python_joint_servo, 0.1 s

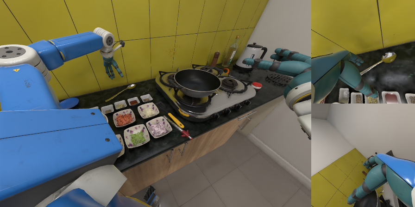R joints 53 39 -26 138 9 -78 139, 541 -18 1294, 55 83 3, 83 -56 6, 96, tips 15 -12 123, 21 106 124, 4 106 125. L joints 60 101 -59 80 89 -86 86, 496 612 1067, 7 -38 -92, -2 -93 38, 95, tips 15 8 124, 21 -101 125, 4 -102 125. Torso joints 602. Base. Head 35 42. Camera 122 50 1399, 61 43 -67, 57 -82 0
right.servo_j([0.918, 0.689, -0.460, 2.402, 0.165, -1.356, 2.431])
right.gripper.move(0.096)
right.move_thumb(0.015, -0.012, 0.123)
right.move_index(0.021, 0.106, 0.124)
right.move_middle(0.004, 0.106, 0.125)
left.servo_j([1.040, 1.769, -1.029, 1.388, 1.562, -1.506, 1.506])
left.gripper.move(0.095)
left.move_thumb(0.015, 0.008, 0.124)
left.move_index(0.021, -0.101, 0.125)
left.move_middle(0.004, -0.102, 0.125)
torso.move(0.602)
base.move(0.000, 0.000, 0.000)
head.move(0.611, 0.732)

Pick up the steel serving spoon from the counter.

left.servo_j([1.027, 1.762, -1.034, 1.377, 1.563, -1.485, 1.492])
left.gripper.move(0.074)
left.move_thumb(0.015, -0.004, 0.124)
left.move_index(0.021, -0.089, 0.126)
left.move_middle(0.004, -0.090, 0.125)
head.move(0.608, 0.733)
